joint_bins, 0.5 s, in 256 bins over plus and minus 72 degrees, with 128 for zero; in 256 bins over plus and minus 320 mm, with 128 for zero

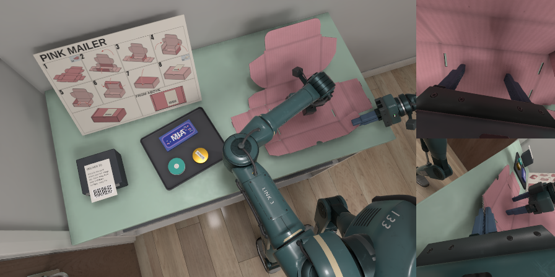R joints 53 64 -72 109 -56 49 -142, 399 -135 36, 0 84 -54, 33 51 79, 2. L joints 81 17 -89 84 -103 85 -116, 501 29 16, 9 -1 -100, -6 -100 0, 88. Torso joints 372. Base. Camera 188 422 958, 29 -7 -95, -25 -97 0

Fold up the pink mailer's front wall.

129 126 125 118 150 129 182 0 128 128 128 128 128 128 128 204 128 128 128 128
